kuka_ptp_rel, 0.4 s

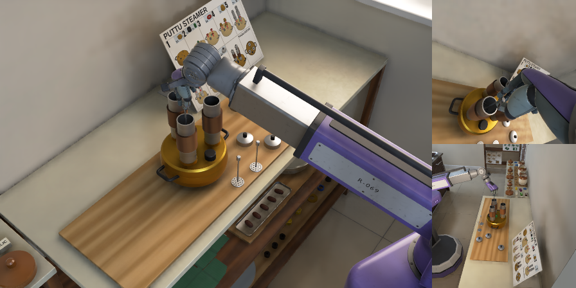R joints -29 105 152 -22 -74 34, 698 301 319, 0 -2 -100, 100 -8 1, 3, tips 15 38 122, 23 55 121, 6 57 123, -8 29 65, -17 31 57. Torso joints 700. Base. Camera -201 689 1148, 62 -33 -71, -48 -88 -1

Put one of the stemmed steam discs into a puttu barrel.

PTP_REL {A1 -0.05, A2 -3.36, A3 -8.7, A4 -0.44, A5 3.11, A6 1.37}
GRIP(0.0)
SET_thumb({thumb_x -0.3, thumb_y -3.6, thumb_z 0.5})
SET_index({index_x 1.1, index_y 1.2, index_z 1.2})
SET_middle({middle_x 0.1, middle_y 1.2, middle_z 0.6})
SET_ring({ring_x -0.4, ring_y 0.8, ring_z 1.1})
SET_little({little_x -0.3, little_y -0.1, little_z 1.9})
